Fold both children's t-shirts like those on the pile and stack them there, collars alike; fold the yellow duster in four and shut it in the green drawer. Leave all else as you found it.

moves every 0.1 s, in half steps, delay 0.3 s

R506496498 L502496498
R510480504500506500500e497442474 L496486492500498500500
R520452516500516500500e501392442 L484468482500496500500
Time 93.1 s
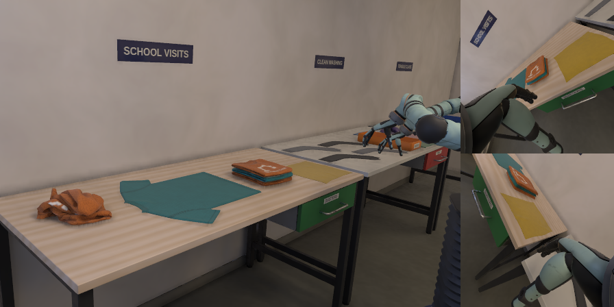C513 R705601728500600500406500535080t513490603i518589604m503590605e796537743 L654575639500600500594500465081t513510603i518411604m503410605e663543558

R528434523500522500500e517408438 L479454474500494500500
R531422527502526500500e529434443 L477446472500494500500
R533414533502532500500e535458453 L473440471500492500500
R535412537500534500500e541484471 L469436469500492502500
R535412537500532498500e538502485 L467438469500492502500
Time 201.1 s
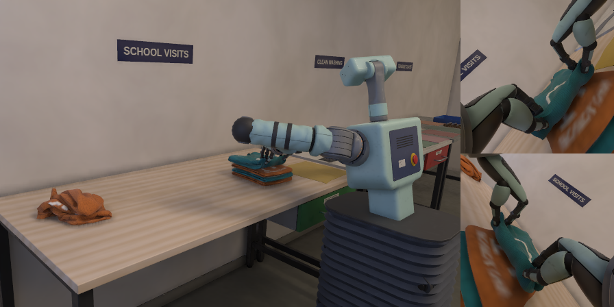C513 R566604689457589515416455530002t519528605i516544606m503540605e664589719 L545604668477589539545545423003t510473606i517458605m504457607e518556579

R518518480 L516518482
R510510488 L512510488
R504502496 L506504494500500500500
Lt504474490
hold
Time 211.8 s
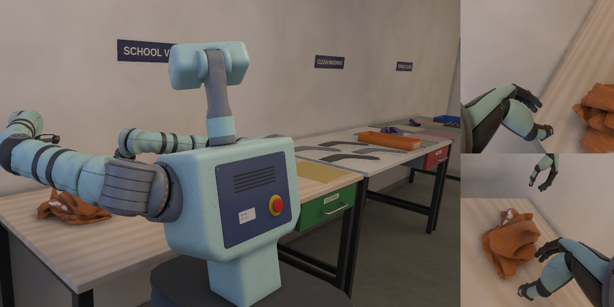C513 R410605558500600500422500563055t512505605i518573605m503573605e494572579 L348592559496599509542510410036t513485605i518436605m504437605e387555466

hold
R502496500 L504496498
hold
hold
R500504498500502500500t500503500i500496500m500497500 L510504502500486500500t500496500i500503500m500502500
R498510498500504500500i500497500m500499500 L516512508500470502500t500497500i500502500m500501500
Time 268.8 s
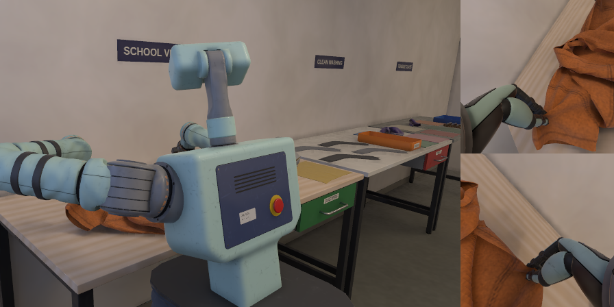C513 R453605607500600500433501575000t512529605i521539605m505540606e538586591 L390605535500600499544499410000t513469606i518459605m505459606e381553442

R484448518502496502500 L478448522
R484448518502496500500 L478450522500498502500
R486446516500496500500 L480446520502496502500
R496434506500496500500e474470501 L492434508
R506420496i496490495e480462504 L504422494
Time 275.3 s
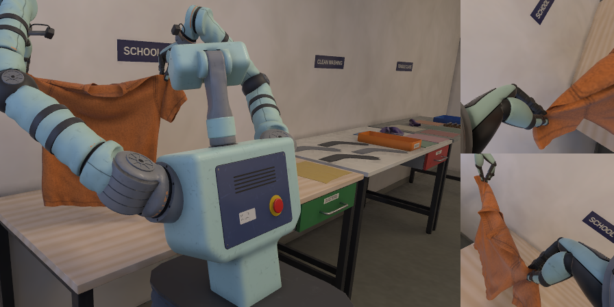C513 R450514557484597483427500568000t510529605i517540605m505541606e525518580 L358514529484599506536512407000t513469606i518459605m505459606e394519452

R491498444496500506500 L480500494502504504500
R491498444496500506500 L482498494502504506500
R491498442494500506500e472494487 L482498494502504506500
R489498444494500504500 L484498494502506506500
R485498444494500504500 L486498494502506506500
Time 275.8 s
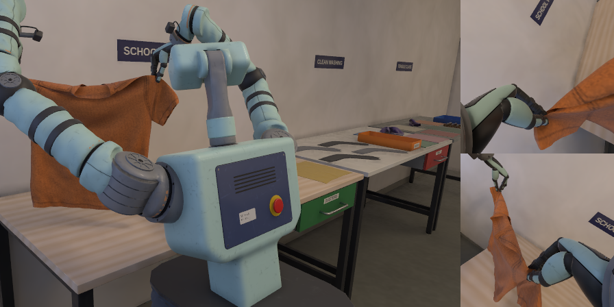C513 R447514541479595478427500568000t510529605i517540605m505541606e521513577 L352514528480598509531515406000t513469606i518459605m505459607e393521452

R485498442494500506500 L488498494502504504500
R485498442494500506500 L488498494502504504500
R485498442494500506500 L488498494502504506500
R485500444494500506500 L488498494502504506500
R487498444494500506500e466496477 L490498494502504506500
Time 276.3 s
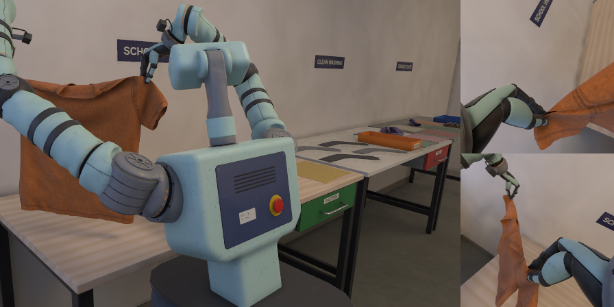C513 R443514525475593473427500569000t510529605i517540605m505541606e514509571 L347514526476596512525518405000t513469606i518460605m505459607e393522452

R487498448494500506500 L490498494502504506500
R493498468
L502498500500502500500
hold
hold
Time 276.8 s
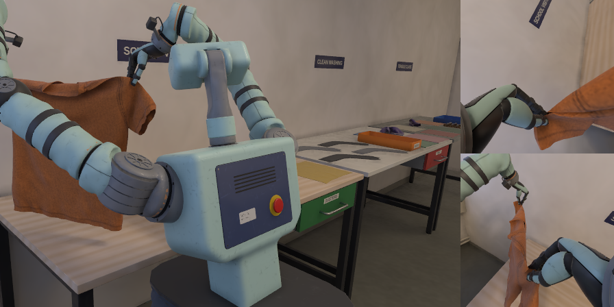C513 R437515509470590469428500569000t510529605i517540605m505541606e506506563 L342515525472595514521521404000t513469606i518460605m505459607e392523451

hold
hold
L504496496
R504498502 L506494498
hold
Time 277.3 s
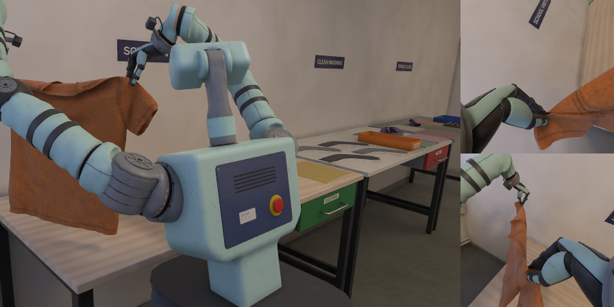C513 R438514510470590469428500569000t510529605i517540605m505541606e506506563 L343515525472595514520520404000t513469606i518460605m505459607e392523451

hold
L506498500
hold
hold
L504496498
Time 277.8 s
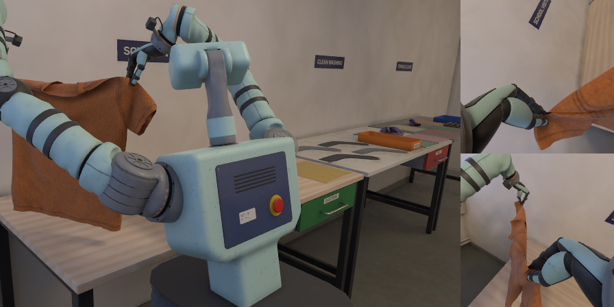C513 R438515510470590469428500569000t510529605i517540605m505541606e506506564 L343514525472595514520520404000t513469606i518460605m505459607e392523451

B499502493
B497506481
B496511468
R502496496 B495515457
B493518447
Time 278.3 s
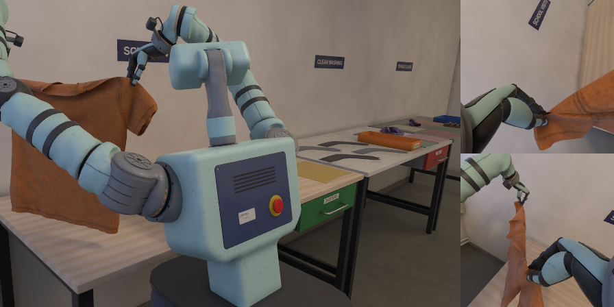C513 R438515511470590469429500570000t510529605i517540605m505541606e507506563 L344514528472595515519520404000t513469606i518460605m505459607e392523452

B492521438
B492523432
B492524428
B491525427
B491524428
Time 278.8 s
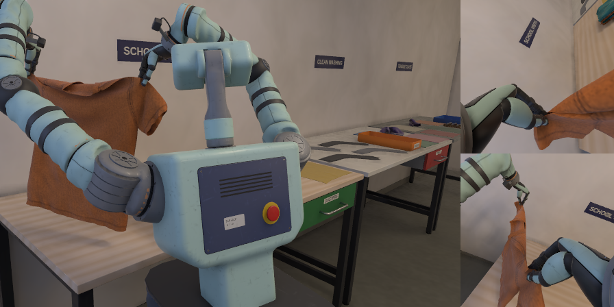C513 R446515516463590477446500584000t510529605i517539604m505541606e525506552 L358514553476595521497520402000t512469606i518460605m505459606e388523470

B492523432
B493521439
B494518447
B495514457
B496510470
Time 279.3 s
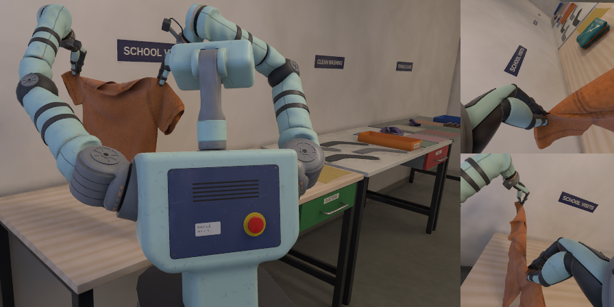C513 R457515520459590487471500596000t510529605i517539604m505541606e543506534 L382514579483595526471520407000t512469606i518460605m505459606e389523491

B497505483
hold
hold
hold
hold
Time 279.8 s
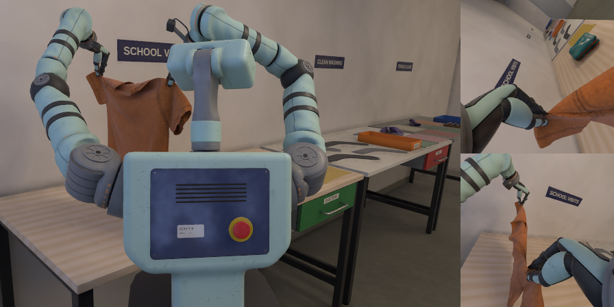C513 R462515521458590491480500598000t510529605i517539604m505541606e549506526 L393514588485595528461520410000t512469606i518460605m505459606e391523499

hold
hold
hold
hold
hold
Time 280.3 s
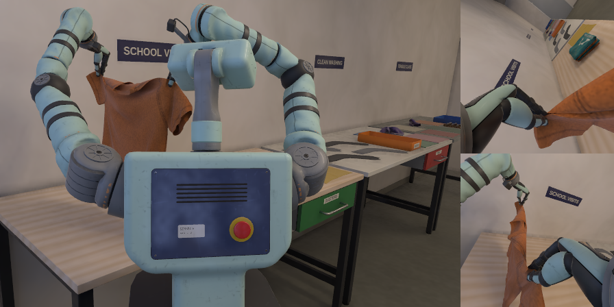C513 R462515521458590491480500598000t510529605i517539604m505541606e549506526 L393514588485595528462520410000t512469606i518460605m505459606e391523499

hold
hold
hold
hold
hold
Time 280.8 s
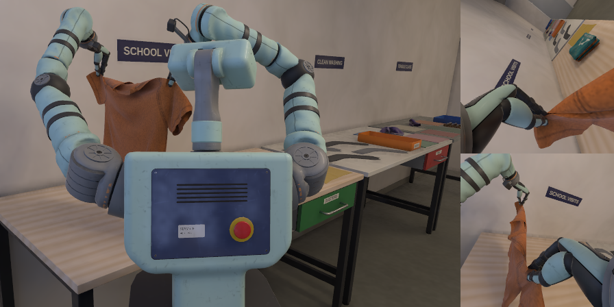C513 R462515521458590491480500598000t510529605i517539604m505541606e549506526 L393514588485595528462520410000t512469606i518460605m505459606e391523499

hold
hold
hold
hold
hold
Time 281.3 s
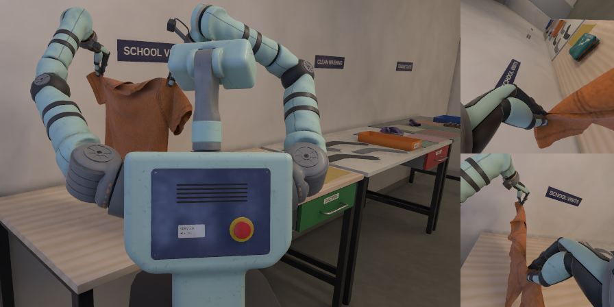C513 R462515521458590491480500598000t510529605i517539604m505541606e549506526 L393514588485595528462520410000t512469606i518460605m505459606e391523499

hold
hold
R504500498 L504500498
R510512504 L510512504
R516524508 L516524510
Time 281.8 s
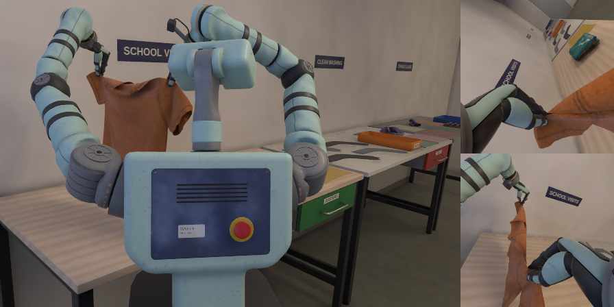C513 R462515521458590491480500598000t510529605i517539604m505541606e549506526 L393514588485595528462520410000t512469606i518460605m505459606e391523499

R518530512 L518530514
R518530514500502500500 L520530514
R522528516502502498500 L524528516
R526524519504500498500 L526526521
R528524523504500498500 L528524523500502500500
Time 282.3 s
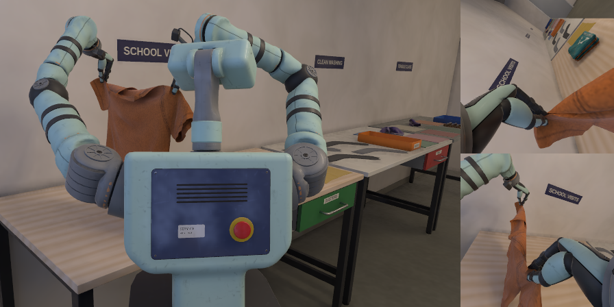C513 R465522524457590492481500598000t510529605i517539604m505541606e553510529 L396521591485595528462520410000t512469606i518460605m505459606e389527500

R530524523502500496500 L528524523
R528524523502500496500e522530516 L530524523
R528524523504500498500e522536518 L528524521
R528524523504500498500 L526524521
R528524523504500496500 L528524523
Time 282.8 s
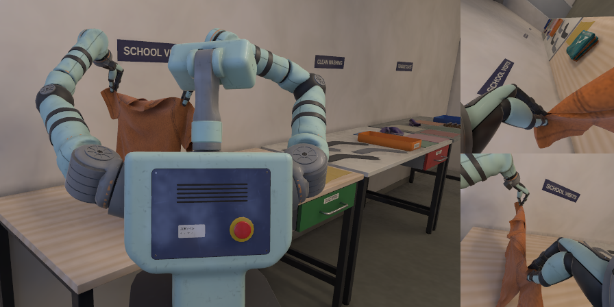C513 R471529530459591494481498598000t510529605i517539604m505541606e559515532 L402529597485595527461520410000t512469606i518460605m505459606e391530504

R528530525504500496500 L530530525
R529538527502500496500 L530538525
R529542527502500496500 L529542527
R529542527504502496500 L531542527
R529540527 L532540525
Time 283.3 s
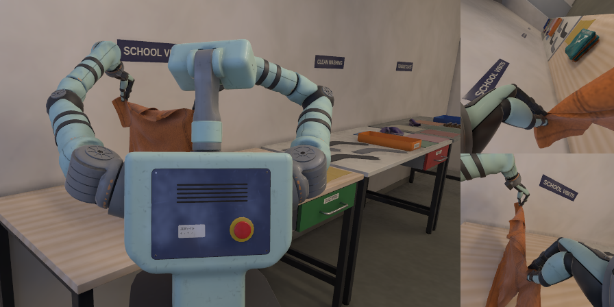C513 R479537538461592498481494598000t510529605i517539604m505541606e566524535 L410537605485595527461520410000t512469606i518460605m505459606e395533508

R530540525502500496500 L530540525
R530542525502500496500 L530540525
R529542527502500496500e526554507 L530542525
R529540527502500496500 L530542525
R527540527502500496500 L529542527
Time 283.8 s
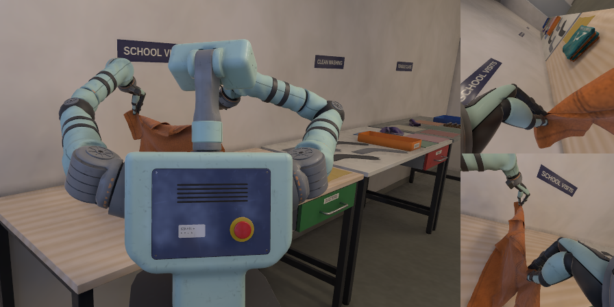C513 R487550546464593500481493598000t510529605i517539604m505541606e575534537 L418550613485595527461520410000t512469606i518460605m505459606e401539513

R529540527504500496500 L530540525
R530540525504502496500 L530540523
R528540525 L530540525
R526538525502500498500 L528536523
R518522514502500498500 L516522510
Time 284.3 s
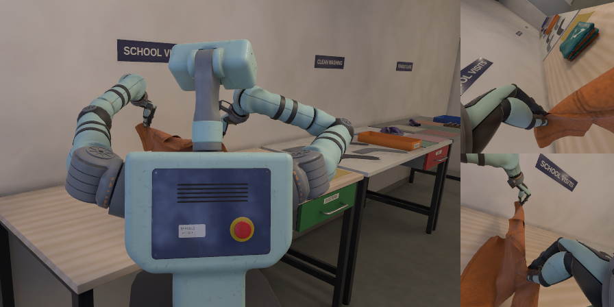C513 R496564555468595503481491598000t510529605i517539604m505541606e585548536 L427564622485595527461520410000t512469606i518460605m505459606e413545520

hold
R496496496
hold
hold
L502498492
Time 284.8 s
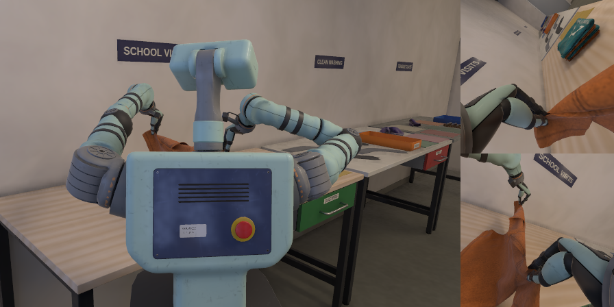C513 R500570559469595504481490598000t510529605i517539604m505541606e589553534 L431570627485595527461520410000t512469606i518460605m505459606e424546522

hold
R498496498
hold
hold
hold
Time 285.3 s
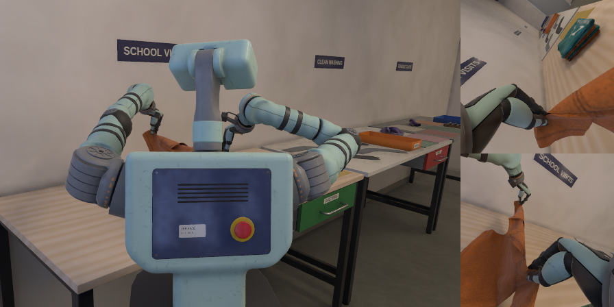C513 R500570559469595504481490598000t510529605i517539604m505541606e589553534 L431569627485595528461520410000t512469606i518460605m505459606e424546522

hold
hold
hold
hold
hold
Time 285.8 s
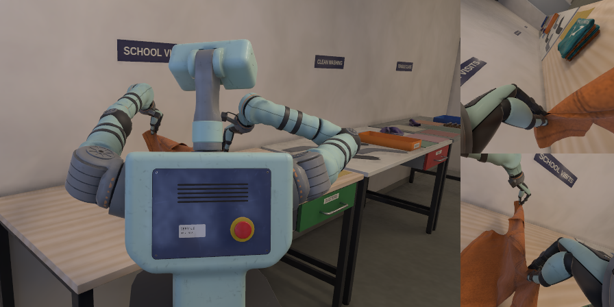C513 R499569559469595504481490598000t510529605i517539604m505541606e589553534 L431569627485595528461520410000t512469606i518460605m505459606e424546522

hold
R498498496 L498498490
R496498494 L496498488 B501498500
R494496492 L492498488 B502497500
R494496492 L494498488 B503497500
R492498492 L492496486 B503496500
R488498488 L488496484 B503494500
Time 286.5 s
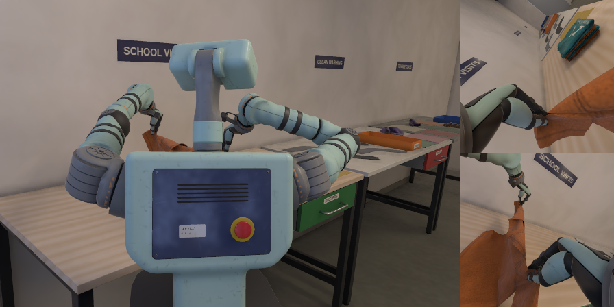C513 R499570559469595504481490598000t510529605i517539604m505541606e589553535 L431569626485595528461520410000t512469606i518460605m505459606e421547523

R488496484 L488496482500500500500 B504493500
R490496484 L490496480 B505493500
R488496486 L488498480e472498491 B506492500
R482498484 L484500480 B506491500
R482498482 L482498480 B506490500
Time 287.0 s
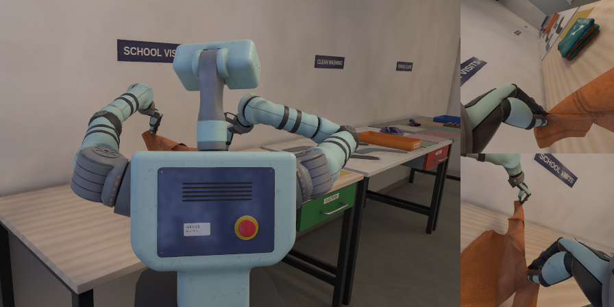C513 R499570558469595504481490598000t510529605i517539604m505541606e589552538 L431569626485595528461520410000t512469606i518460605m505459606e416548523

R482496478 L482496478 B507490500
R482496478 L482494476 B508489500
R480496480 L480498476 B508488500
R480496478 L480498478 B508488500
R480496476 L480496476 B508488500
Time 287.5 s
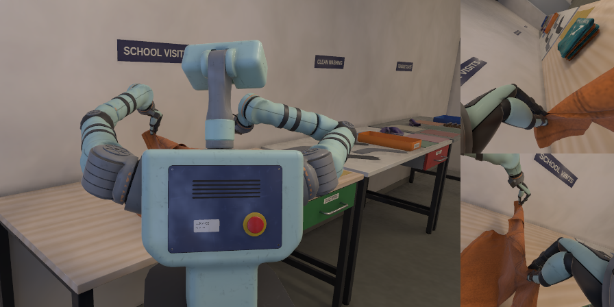C513 R499570558469595504481490598000t510529605i517539604m505541606e589549545 L431569626485595528461520410000t512469606i518460605m505459606e410548524

R479496474 L479496474 B509487500
R479496474e470498511 L477496474 B509487500
R478498478 L478496476 B509487500
R476498476 L479498474 B509486500
R479496474 L479496474 B509486500
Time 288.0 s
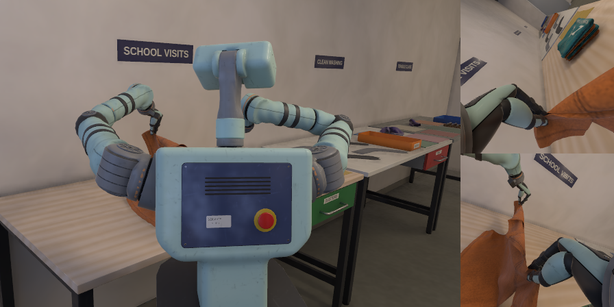C513 R499569558469595504481490598000t510529605i517539604m505541606e587545555 L431569626485595528461520410000t512469606i518460605m505459606e406549525

R479496474 L479496474 B509486500
R479496474 L479496474 B509486500
R479498474 L479498474 B509487500
R478496476 L478496476 B509487500
R478496476 L478496476 B509487500
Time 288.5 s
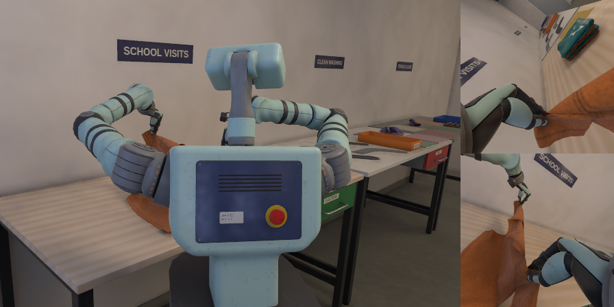C513 R499570559469595504481490598000t510529605i517539604m505541606e585540563 L431569626485595528461520410000t512469606i518460605m505459606e405550525

R480496476 L480498476 B509487500
R480496478 L480496478 B508488500
R482496478 L482496478 B508488500
R482496478 L482496478 B508489500
R484498482e476500502 L484496482 B507490501
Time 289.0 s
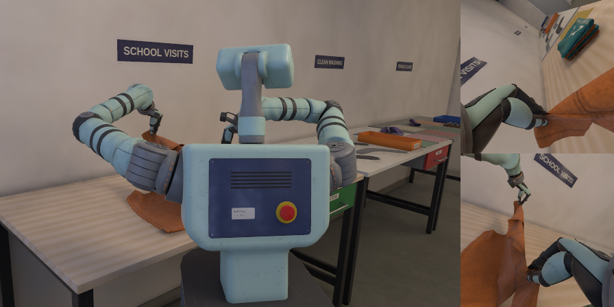C513 R499570559469595504481490598000t510529605i517539604m505541606e582535569 L431570626485595528461520410000t512469606i518460605m505459606e405550526

R484498482e478500502 L484496482 B506490500
R486496480e478498500 L486496480 B506491500
R490498482 L490498484 B506492500
R488496486 L488496486 B505492500
R490496488 L492498488 B504493500
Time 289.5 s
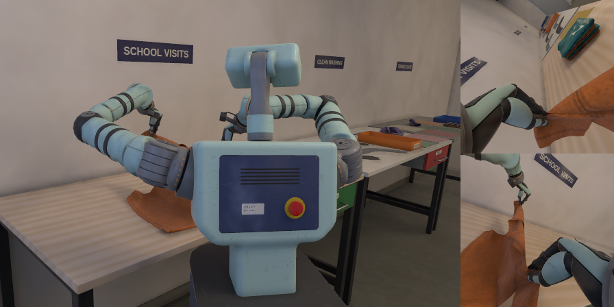C513 R499569559469595504481490598000t510529605i517539604m505541606e581533572 L430569626485595528461520410000t512469606i518460605m505459606e406549525

R494496488 L494496488 B504494500
R494498488 L494494488 B503495500
R496498492 L496496492 B503496500
R498496492 L496496494
R498496496 L498496496 B501498500
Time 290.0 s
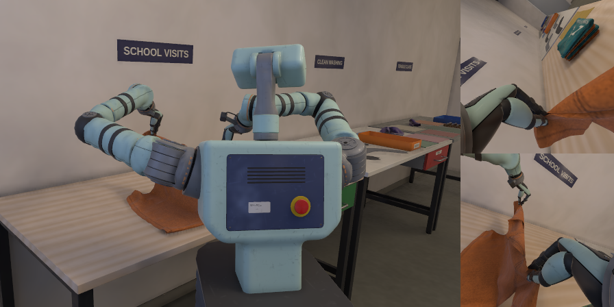C513 R499570559469595504481490598000t510529605i517539604m505541606e579530575 L431570626485595528461520410000t512469606i518460605m505459606e407550525

hold
hold
hold
hold
hold
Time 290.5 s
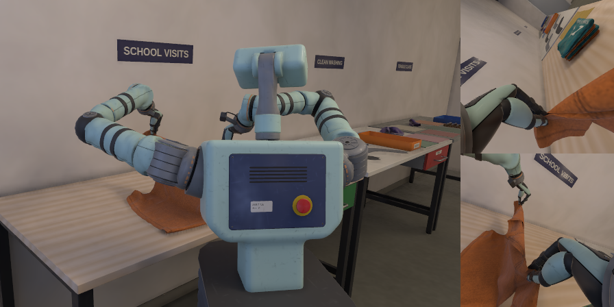C513 R499569559469595504481490598000t510529605i517539604m505541606e579530576 L431570626485595528461520410000t512469606i518460605m505459606e407550525

hold
hold
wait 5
R516514510500504498500 L516514510
R530532525500510496500 L530530525
R533538531500512496500 L535538531
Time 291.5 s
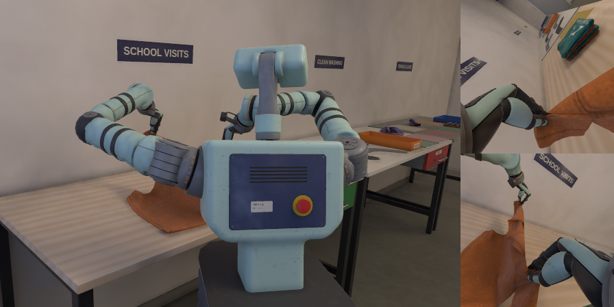C513 R499569559469595504481490598000t510529605i517539604m505541606e579530576 L431570626485595528461520410000t512469606i518460605m505459606e407550525

R531536529500510494500 L533538531
R531536527502510494500 L531534529
R531536527502512494500e524530510 L531534527
R531536527500512494500e524536510 L531536527
R531536529500510494500 L531536529
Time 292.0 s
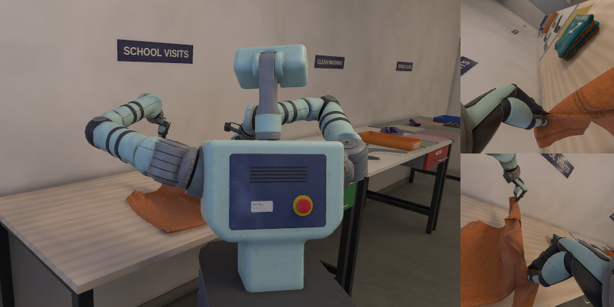C513 R507580567474596507490490599000t510529605i517539604m505541606e585535578 L439580634485595527461520410000t512469606i518460605m505459606e412555533

R531538529502510494500 L533536531
R531538527502512496500 L531536529
R528532525498514494500 L528532523
R524530520496516492500 L526530519504498500500
R522530518498516492500 L524530518506498500500
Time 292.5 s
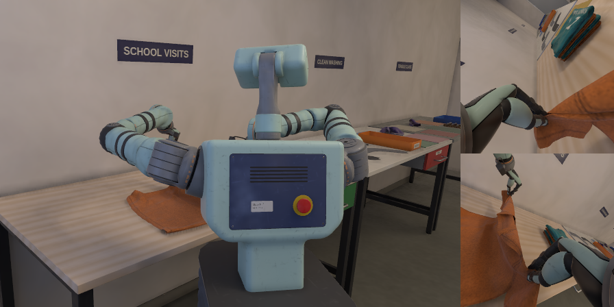C513 R515590575479597510499490599000t510529605i517539604m505541606e590541579 L447590642485595527461520410000t512469606i518460605m505459606e419559540

R522530520498516494500 L522530518506500500500
R522530520496516494500 L522530518506500500500
R522530518496516492500e498498500 L524530518
R522528518496516492500e492474496 L524528518504500500500
R522528520496516492500e490462494 L524528518506500500500
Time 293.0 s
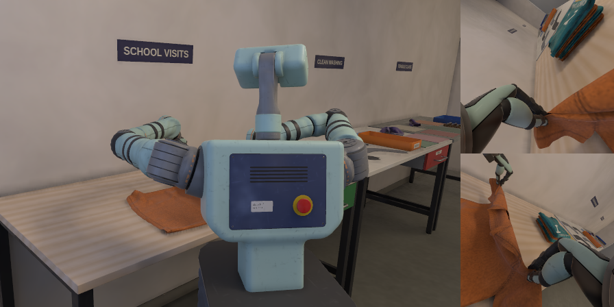C513 R522601582488599509515493599000t509529605i517539604m505541606e593545580 L454601649485594531462523411000t512469606i518460605m505459606e427566546

R522528520496516494500e484464492 L522530518
R520528520498516494500e480472494 L522528518504498502500
R518524516498512494500e490492500 L520524514506498502500
R516522512496510496500e500510504 L518522510506500500500
R516522512496510498500 L516520508
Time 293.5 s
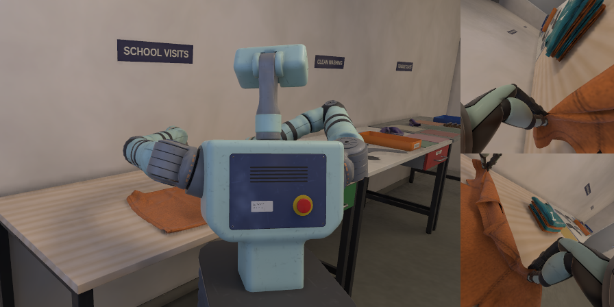C513 R528609588495600507528495596000t509529605i517539604m505541606e590538579 L459609655485593533462525411000t512469606i518460605m505459606e433570549

R514522510496510498500 L516518508504500500500
R514522512496510498500 L516518508
R514522512496510498500 L516518508504500500500
R514522512496510500500 L516520508506498500500
R512520510496508500500 L514518506
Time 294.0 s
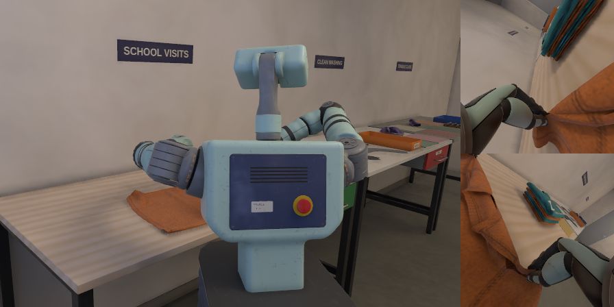C513 R532617592499600503538498593000t509529605i517539604m505541606e588539579 L464616659485592537462529412000t512469606i518460605m505459606e440574552

R508510506 L510508502502500500500
hold
L500496494
R500498496
hold
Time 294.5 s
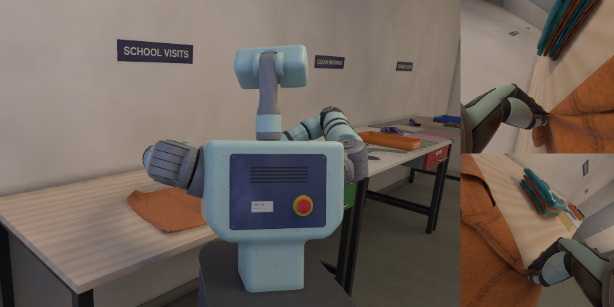C513 R535622595500600500544500590000t509529605i517539604m505541606e590543580 L467621663485591539463531413000t512469606i518460605m505459606e447577554

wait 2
R500496498
hold
R500498498
R502504498 L500502494
R504510498 L498510492
R504514500 L498512492
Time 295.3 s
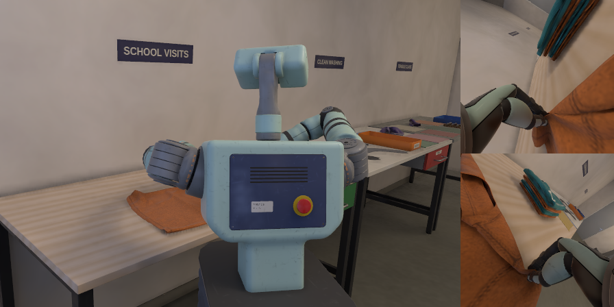C513 R535622595500600500544500590000t509529605i517539604m505541606e590543580 L466621663485591539463531413000t512469606i518460605m505459606e447577554

R502512500t505520493m499494496 L500510494i498510495
Rt504512496i500498499m499501498 Lt502488495i499502498m499501497
R502498498t504498499i501512501m499513500 L502496494t501503498i499488501m498489499
Rt504490500i501519502m500519501 Lt501512499i499481502m499482499
Rt503487500i501520501m500517500 Lt501515500i500481501m499483500
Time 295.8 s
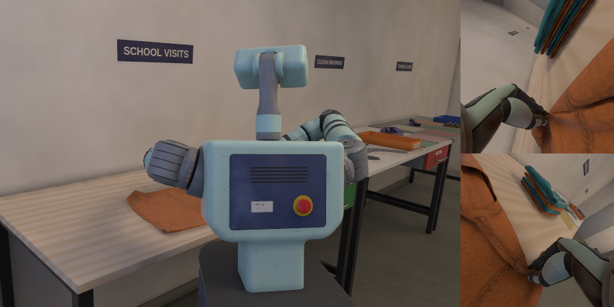C513 R535626595500600500544500590000t509529605i517539604m504541605e590545580 L466625662485591539463531413000t512469606i520461605m505459606e448579554

Ri500515499 Li499486500m500488500
Rt500495500i500506499 Lt500505500i499494499m500495500
Rt500499500m500501500
hold
hold
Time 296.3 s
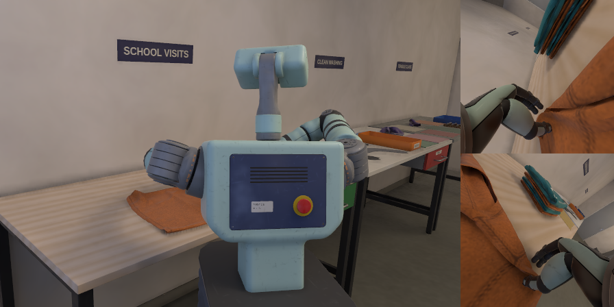C513 R535626595500600500544500590029t513518604i518560605m504560605e590545580 L466625662485591539463531413029t512482605i518440606m504440605e448579554

hold
L500494494
hold
R502496498
L502494494
hold
R500496498 L502494494
R502494498 L502492494
R502490498 L500488494
R502472500500492500500 L500470490
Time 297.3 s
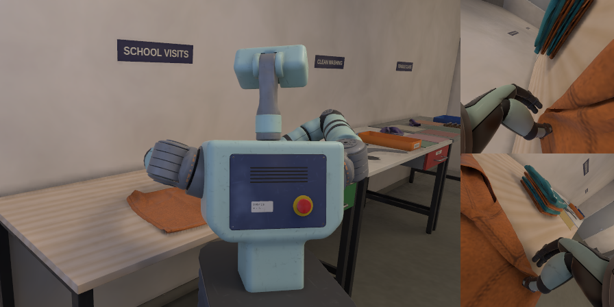C513 R536626595500600500544500590030t513518605i518561605m504561605e590545580 L466624663485591539463531413030t513482605i518439605m504439605e448579554

R504452502500484498500 L502450484
R504442500500482498500 L502442482
R504444502500480500500 L500446478e474472495
R506446508502474500500 L499452458494504496500
R508450512502468500500 L499458436486508494500
